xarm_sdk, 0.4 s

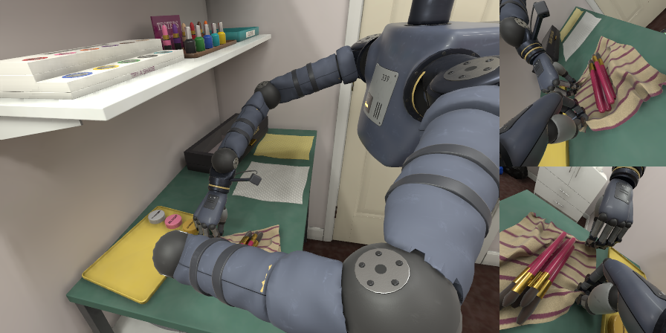R 520 87 476, 0 0 -100, 38 92 0, 0, tips 13 40 125, 21 51 126, 3 51 126, -13 47 122, -28 49 109. L 536 227 501, 21 -2 -98, 11 99 0, 0, tips 16 -63 118, 22 -67 125, 4 -60 123, -13 -63 122, -27 -65 110. Base. Camera 367 624 1021, 8 -86 -50, -100 -6 -6
right.set_servo_cartesian([519.8, 87.1, 475.9, -179.8, -0.1, 157.6])
right.set_gripper_position(0)
right.move_thumb(13.1, 40.2, 124.8)
right.move_index(21.1, 50.7, 125.8)
right.move_middle(3.2, 51.1, 125.6)
right.move_ring(-12.8, 47.1, 122.0)
right.move_little(-27.9, 49.0, 109.4)
left.set_servo_cartesian([535.9, 226.6, 501.5, -180.0, 12.3, 173.5])
left.set_gripper_position(0)
left.move_thumb(16.3, -63.0, 117.5)
left.move_index(21.9, -67.1, 124.5)
left.move_middle(4.3, -60.2, 123.3)
left.move_ring(-12.7, -63.2, 121.7)
left.move_little(-27.4, -65.3, 109.6)
base.move(0.0, 0.0, 0.0)

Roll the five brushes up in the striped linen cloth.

right.set_servo_cartesian([519.2, 88.2, 479.4, -179.9, 1.0, 157.6])
right.move_thumb(18.5, 71.6, 109.7)
right.move_index(19.2, 32.6, 117.7)
right.move_middle(4.5, 42.4, 121.1)
right.move_ring(-12.7, 47.4, 122.0)
right.move_little(-27.7, 49.5, 109.2)
left.set_servo_cartesian([534.6, 226.5, 502.4, -180.0, 12.3, 173.5])
left.move_thumb(18.1, -71.5, 112.5)
left.move_index(20.9, -56.8, 121.4)
left.move_middle(3.8, -59.0, 123.0)
left.move_ring(-12.8, -64.0, 121.7)
left.move_little(-27.2, -66.1, 109.6)
